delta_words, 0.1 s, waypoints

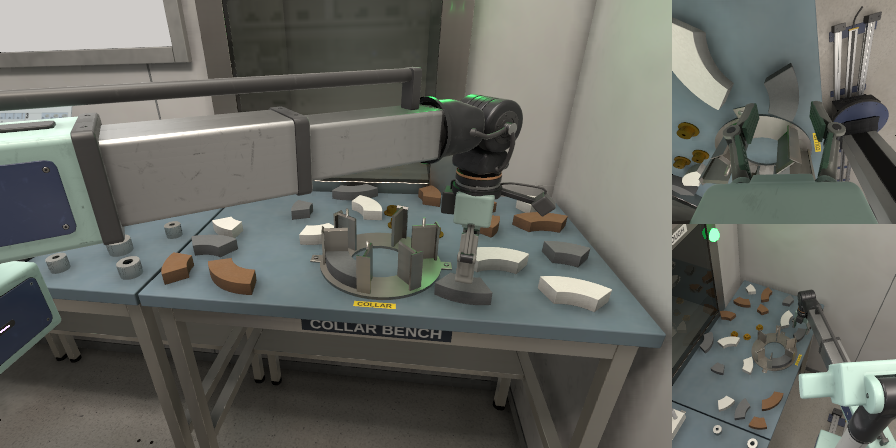R 201 350 541, 0 100 0, -37 0 -93, 66. Base. Camera 1174, -2 45 89, 100 4 0

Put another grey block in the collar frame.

R right 1 down 7 tipaway 0
